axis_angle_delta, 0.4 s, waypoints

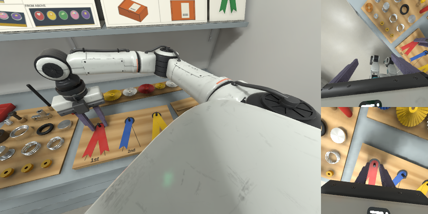R 483 -105 39, 0 0 -100, -41 -91 0, 38. L 382 198 248, 0 0 -100, 30 -95 0, 128. Base. Head -52 46. Camera 120 -63 414, 43 -55 -72, -78 -62 0

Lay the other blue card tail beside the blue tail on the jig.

right position: -2.4 -4.1 3.3; rotation: -0.02 -0.11 -0.99 0.7
left position: 0.0 0.0 0.0
base: 0.0 0.0 0.0
head: 0.1 0.0
